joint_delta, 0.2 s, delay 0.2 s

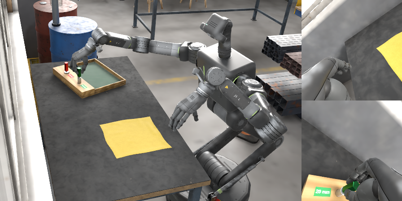R joints 95 50 -58 69 -122 76 -155, 689 -419 113, 4 -2 -100, 98 -20 4, 11, tips 15 34 124, 21 58 126, 4 61 125, -12 54 122, -27 56 109. L joints 108 65 -58 109 79 -97 39, 505 322 222, 0 0 -100, -100 0 0, 96, tips 15 12 123, 21 -106 124, 4 -106 125, -13 -107 122, -28 -104 102. Torso joints 150. Base. Camera 1255 1313 1074, -43 -73 -53, -88 47 8

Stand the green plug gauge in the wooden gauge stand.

R493502499503500493502489t501514495i500491497m501493497r500500500l500500500 B500500500
